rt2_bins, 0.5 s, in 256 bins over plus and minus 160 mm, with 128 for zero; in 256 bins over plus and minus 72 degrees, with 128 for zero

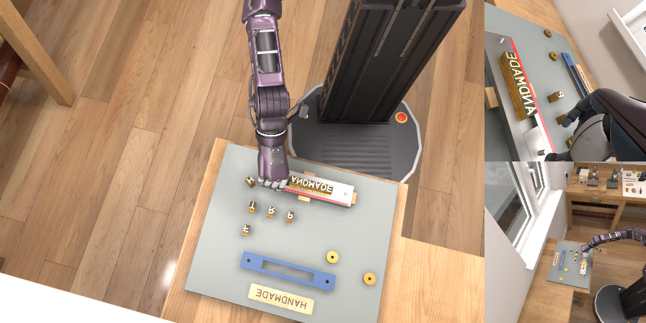R 392 -358 79, 4 -12 -99, 97 25 0, 23, tips 12 15 105, 13 64 105, 6 37 62, -8 34 55, -18 32 50. Base. Camera 722 -423 1071, -35 0 -94, -2 100 0

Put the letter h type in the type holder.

0 128 94 119 159 138 166 182 128 128 128 128 128 128 128 128 128 128 128 128 128 128 128 128 128 128
